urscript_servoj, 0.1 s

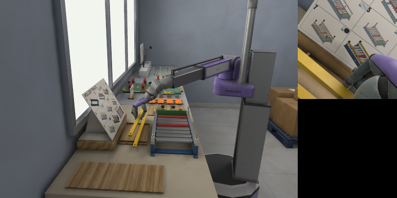R joints -54 83 248 -24 -51 50, 571 655 112, -2 10 -99, 96 28 1, 15, tips 16 34 121, 21 64 123, 4 63 122, -13 61 119, -28 63 108. Torso joints 700. Base. Camera 119 1876 633, 29 -91 -29, -95 -31 1
servoj([-0.9484, 1.4478, 0.248, -0.4113, -0.8975, 0.8693])
rq_move(215)
set_thumb([0.016, 0.034, 0.121])
set_index([0.021, 0.064, 0.123])
set_middle([0.004, 0.063, 0.122])
set_ring([-0.013, 0.061, 0.119])
set_little([-0.028, 0.063, 0.108])
set_torso([0.700])
set_base([0.000, 0.000, 0.0000])

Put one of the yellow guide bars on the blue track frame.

servoj([-1.0021, 1.4761, 0.205, -0.4393, -0.9434, 0.9079])
rq_move(254)
set_thumb([0.017, 0.054, 0.112])
set_index([0.020, 0.051, 0.119])
set_middle([0.004, 0.059, 0.120])
set_ring([-0.012, 0.058, 0.118])
set_base([0.000, 0.000, 0.0001])
